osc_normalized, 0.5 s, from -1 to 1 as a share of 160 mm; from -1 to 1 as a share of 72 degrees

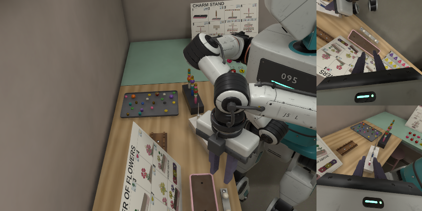R 280 -149 155, -15 -78 -61, -98 20 -1, 30. L 520 20 298, 0 0 -100, 0 100 0, 30. Base. Camera 859 210 864, -48 -58 -66, -71 70 -9

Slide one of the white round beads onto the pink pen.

[0.072, -0.330, 0.561, 0.094, -0.027, -0.014, 0.53, 0.000, 0.000, 0.000, 0.000, 0.000, 0.000, 0.53, 0.000, 0.000, 0.000]
